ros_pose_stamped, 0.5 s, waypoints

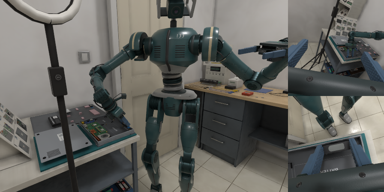R 341 -179 858, -49 28 -82, 49 87 0, 53. L 307 372 1216, 51 -85 -15, -84 -53 11, 110. Base. Camera 1044 243 1234, -88 -38 -27, -39 92 -2
right_pose: {position: {x: 0.3408, y: -0.1794, z: 0.8583}, orientation: {x: -0.244, y: -0.923, z: -0.073, w: 0.287}}
right_gripper: {position: 0.0526}
left_pose: {position: {x: 0.3069, y: 0.3720, z: 1.2163}, orientation: {x: 0.680, y: -0.335, z: 0.550, w: 0.352}}
left_gripper: {position: 0.1100}
base: {forward: 0.0000, left: 0.0000, turn_left: 0.000}

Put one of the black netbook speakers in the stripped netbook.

right_pose: {position: {x: 0.3395, y: -0.1772, z: 0.8443}, orientation: {x: -0.243, y: -0.925, z: -0.074, w: 0.283}}
right_gripper: {position: 0.0430}
base: {forward: 0.0000, left: -0.0002, turn_left: 0.000}
